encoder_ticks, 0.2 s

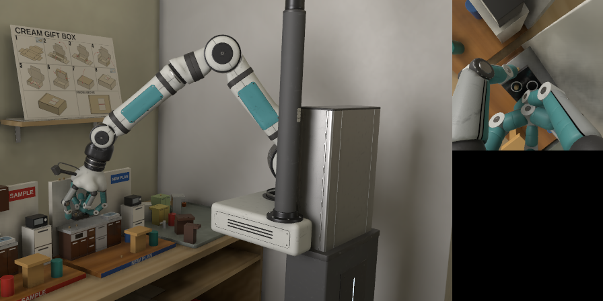R joints -42 28 103 -7 30 127, 529 396 144, 28 16 -94, 19 -97 -11, 46, tips 0 -36 146, -13 4 121, 10 27 137, -9 27 137, 20 7 93. Torso joints 636. Base. Camera -687 1110 534, 66 -74 -14, -74 -67 3
1575,2364,3221,1965,2395,3495,46,0,-36,146,-13,4,121,10,27,137,-9,27,137,20,7,93,636,0,0,2048

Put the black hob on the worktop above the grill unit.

1573,2386,3205,1964,2385,3496,31,0,-19,140,-15,5,119,10,21,135,-9,20,135,20,6,94,636,0,0,2048
